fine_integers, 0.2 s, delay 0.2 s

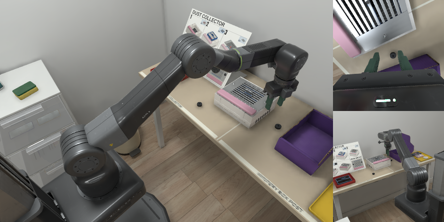R 755 -272 105, 3 0 -100, 90 -42 2, 46. Camera 25 -478 765, 43 55 -72, 73 -68 -7
75476,-27240,10479,26419,16783,350,4559

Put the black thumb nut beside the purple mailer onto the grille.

74997,-31780,6275,25768,17992,-48,4559
